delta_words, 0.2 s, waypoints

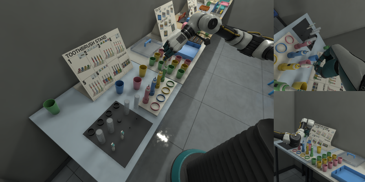R 190 396 591, -39 90 18, -56 -8 -82, 0, tips 16 38 124, 17 57 125, 6 45 63, -10 43 56, -22 42 51. Base. Camera 643, 6 76 65, 100 -8 0

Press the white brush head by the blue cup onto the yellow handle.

R left 1 down 2 away 1 tipaway 1t505529486i505472486m500500500r500499500l500500500 B500500500
